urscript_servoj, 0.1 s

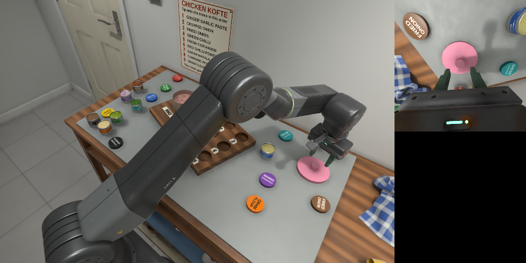R joints 21 62 45 1 64 -6, 715 -319 87, 16 -4 -99, 27 96 0, 47. Torso joints 493. Base. Camera 79 -293 701, 55 44 -71, 63 -78 0
servoj([0.3683, 1.0785, 0.7815, 0.0191, 1.1094, -0.0987])
rq_move(145)
set_torso([0.493])
set_base([0.000, 0.000, 0.0000])

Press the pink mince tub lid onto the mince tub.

sync()
